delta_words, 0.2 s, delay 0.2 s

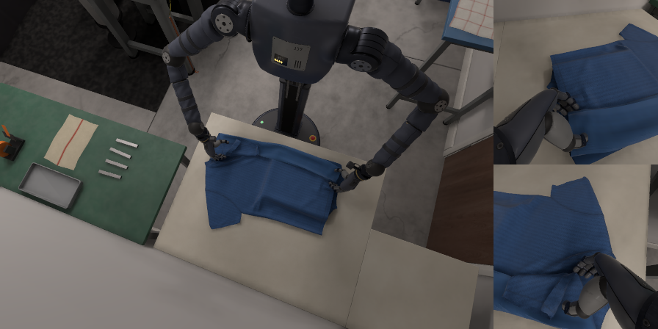R -213 1353 446, 64 73 23, -30 51 -80, 61, tips 15 9 124, 21 85 125, 4 85 126, -12 86 122, -31 91 108. L 315 1320 285, -39 79 47, 31 -37 88, 50, tips 15 -14 124, 21 -80 125, 4 -79 125, -12 -82 122, -29 -83 109. Base. Camera 2196, -7 96 26, 100 8 0

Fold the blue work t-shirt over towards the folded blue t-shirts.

R left 24 up 48 near 12 tipaway 0 close 1t500500500i500500500m500500500r499506500l503496501 L right 9 up 46 near 20 tipnear 1 tipright 1 open 1t500500500i500501500m500500500r499498500l501502500 B500500500
